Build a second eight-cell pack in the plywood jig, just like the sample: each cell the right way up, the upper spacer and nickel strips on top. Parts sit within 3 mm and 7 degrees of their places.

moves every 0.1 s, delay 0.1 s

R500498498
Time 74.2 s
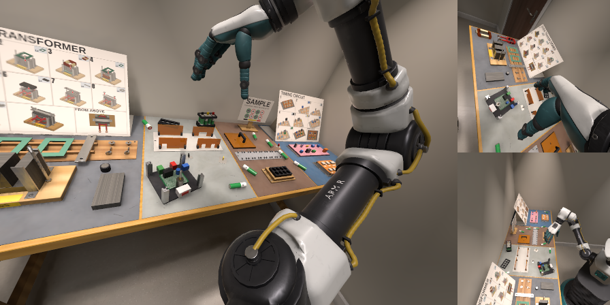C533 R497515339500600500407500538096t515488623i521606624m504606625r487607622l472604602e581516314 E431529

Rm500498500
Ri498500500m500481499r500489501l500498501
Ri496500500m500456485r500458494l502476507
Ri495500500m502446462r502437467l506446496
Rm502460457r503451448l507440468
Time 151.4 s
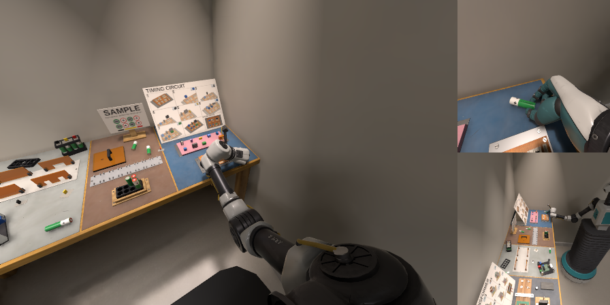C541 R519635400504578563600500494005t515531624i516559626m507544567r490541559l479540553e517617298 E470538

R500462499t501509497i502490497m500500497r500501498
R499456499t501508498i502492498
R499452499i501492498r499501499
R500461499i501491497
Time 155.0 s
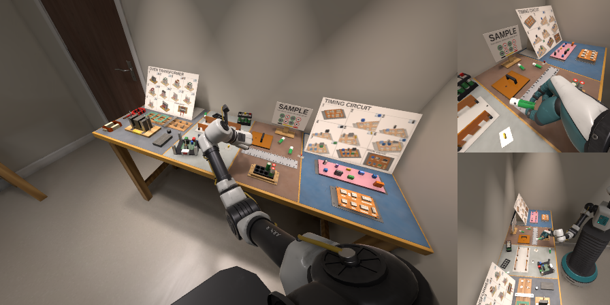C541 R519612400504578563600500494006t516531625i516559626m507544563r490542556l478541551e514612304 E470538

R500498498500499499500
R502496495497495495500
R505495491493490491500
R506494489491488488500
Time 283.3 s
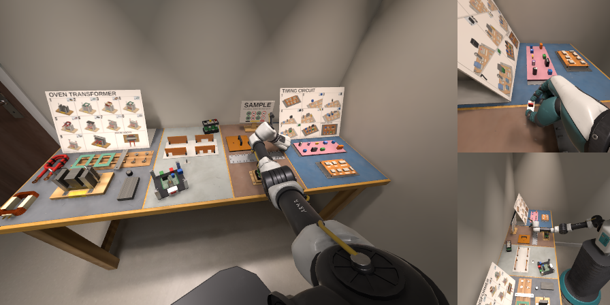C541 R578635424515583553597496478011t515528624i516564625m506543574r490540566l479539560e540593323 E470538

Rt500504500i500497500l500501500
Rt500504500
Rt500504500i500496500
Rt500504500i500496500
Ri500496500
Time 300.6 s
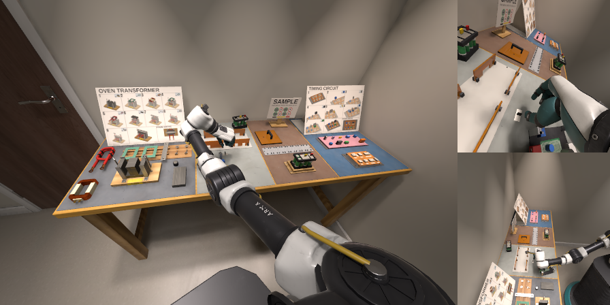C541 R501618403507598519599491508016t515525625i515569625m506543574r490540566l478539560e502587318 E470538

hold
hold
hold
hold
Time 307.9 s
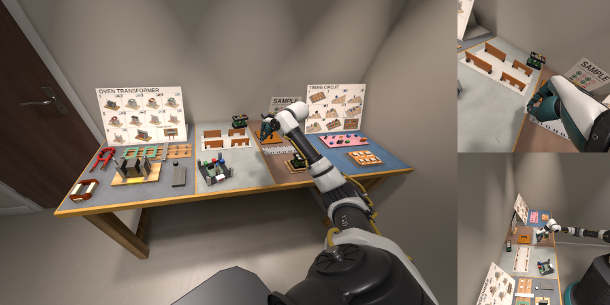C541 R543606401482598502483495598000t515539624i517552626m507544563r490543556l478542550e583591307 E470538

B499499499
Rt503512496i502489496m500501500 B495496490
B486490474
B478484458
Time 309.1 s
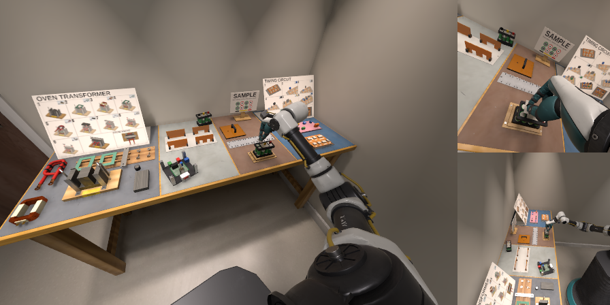C541 R542606401482598502484495599000t515539624i517552626m507545563r490543556l478542550e582592307 E470538

hold
hold
hold
hold
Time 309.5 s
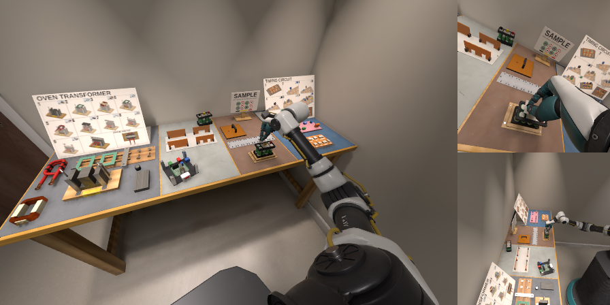C541 R543606401482598502484495599000t515539624i517552626m507545563r490543556l478542550e583591307 E470538

R498504499
R499510499
R499513499
R500510499
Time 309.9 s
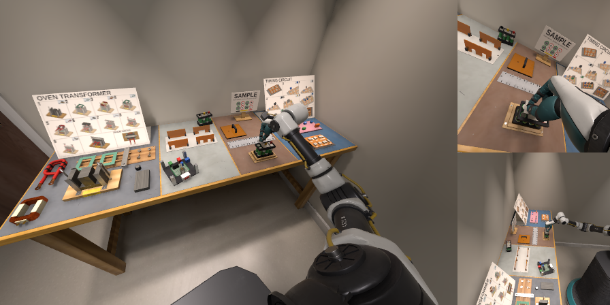C541 R543608401482598502484495599000t515539624i517552626m507545563r490543556l478542550e583592306 E470538

R499505499
hold
hold
hold
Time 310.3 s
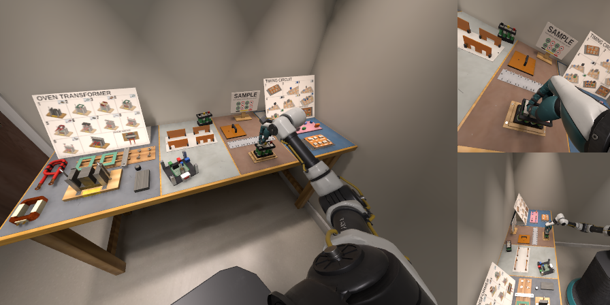C541 R542612402482598502484495599000t515539624i517552626m507545563r490543556l478542550e582594305 E470538

R499500498503499492500
R498502498505498485500
R495504498506499482500
R495504498506500483500
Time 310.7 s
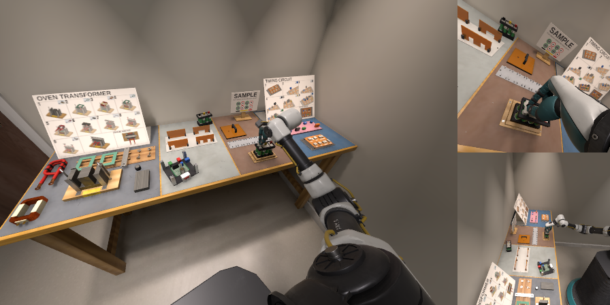C541 R542613402495600506481493598000t515539624i517552626m507545563r490543556l478542550e578597306 E470538

R497504497504500489500
R499502498
R499500498500500499500
R497500497499500501500
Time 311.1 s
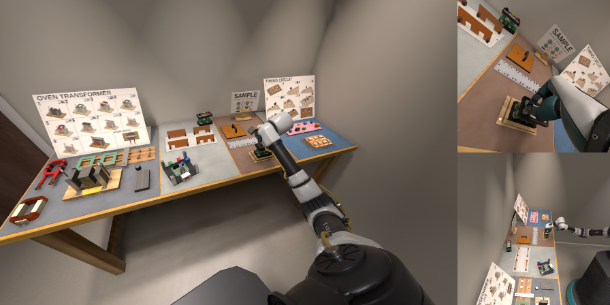C541 R542615402508599511480491598000t515539624i517552626m507545563r490543556l478542550e571604305 E470538

R498499498498500506500
R502500500496500513500
R506500501494500517500
R507500501494500517500
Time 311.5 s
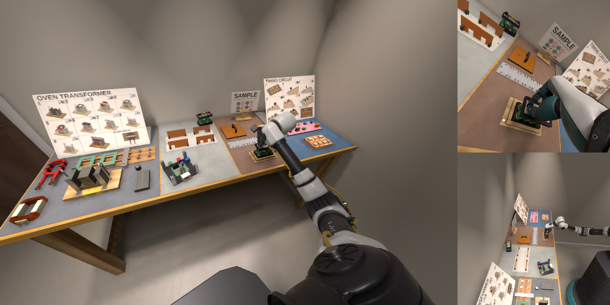C541 R542616401496600507481493598000t515539624i517552626m507545563r490543556l478542550e574602305 E470538

R504499500496500511500
hold
hold
hold
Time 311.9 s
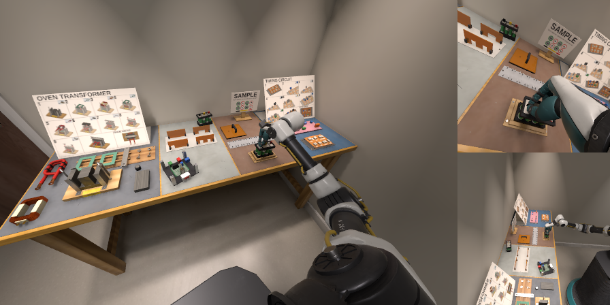C541 R543616402483599502482495598000t515539624i517552626m507545563r490543556l478542550e581596305 E470538

hold
R500497499t502506498i501494498
R500496499t499500500i500499500
Rt500498500i500502500
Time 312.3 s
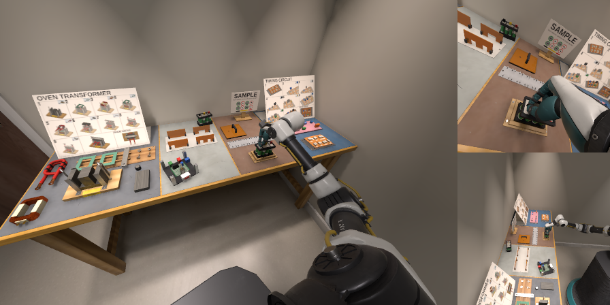C541 R543616402484599502482495598000t515538624i517553626m507545563r490543556l478542550e581595305 E470538

Rt500496500i500504500
Rt500490500i498512499m500499503r500499502l500499501
Rt500487499i497519498m500499506r500497503l501498505
Rt500493500i498512498m500500506r500498506l500499504
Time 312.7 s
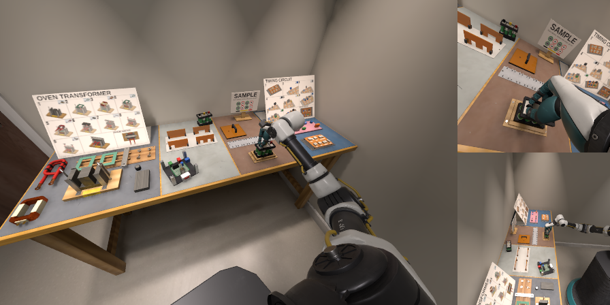C541 R543615402484599502482495598006t515531625i516559626m507545565r490542557l478541551e581595305 E470538

Rt500499500i499504500m500500502r500499504l501498504
Rm500499504l500499504
R499492498r500500502l501499504
R500480499m499499504r500500502
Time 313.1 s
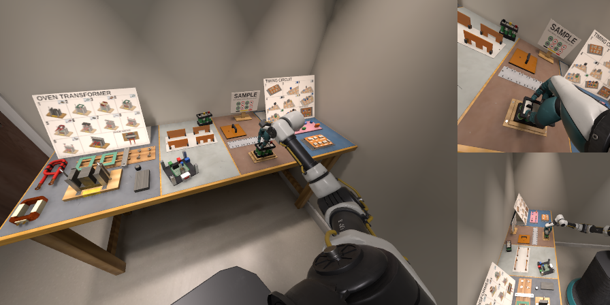C541 R543615402484599502482495598014t515527624i515567626m507544570r490540562l478539557e581595305 E470538

R505471505501501500500r500500502
R512470515i500499500m500500502r500500502l500500501
R521475525501502499500t500492500i500507500r500500502
R527480533501502499500
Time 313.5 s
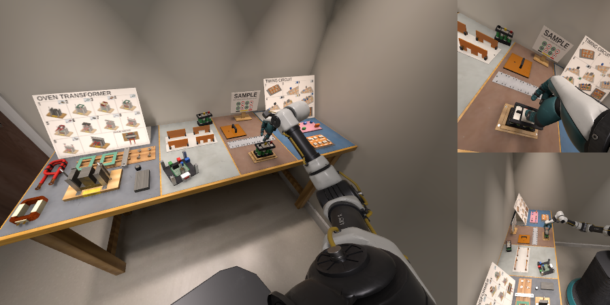C541 R548604408484599503483494598015t515525625i515568626m507543574r490540565l479539559e578591311 E470538

R528485535r500500501
R525487533500499500500
R517491524499498500500
R508495511500498500500
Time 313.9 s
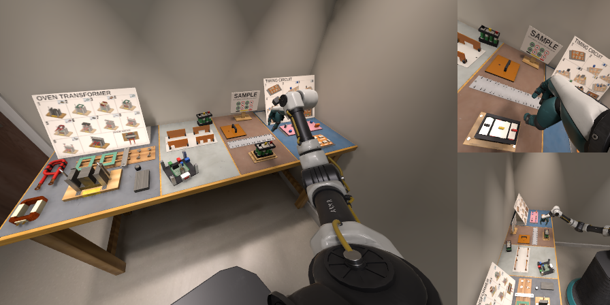C541 R557600420483599502483495598024t515519624i515574626m507543574r490540566l479539560e569585319 E470538

hold
hold
hold
hold
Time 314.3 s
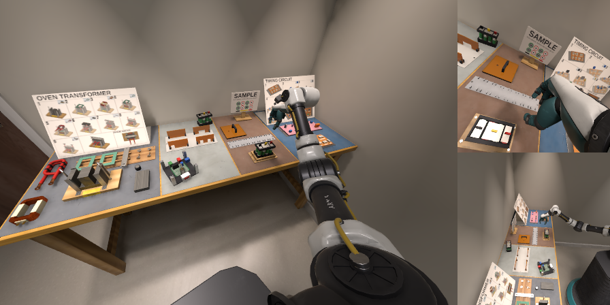C541 R558599422483599502482495598024t515519624i515574626m507543574r490540566l479539560e566582323 E470538

hold
R499498498
hold
hold
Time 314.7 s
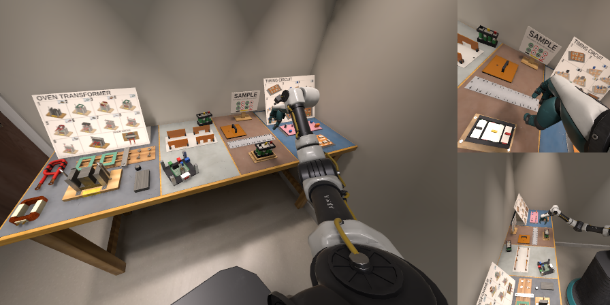C541 R558600422484599502482495598024t515519624i515574626m507543574r490540566l479539560e566582322 E470538

hold
hold
hold
hold
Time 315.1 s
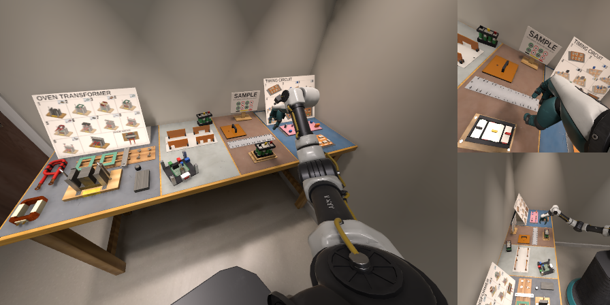C541 R558599422484599502482495598024t515519624i515574626m507543574r490540566l479539560e566582322 E470538

done
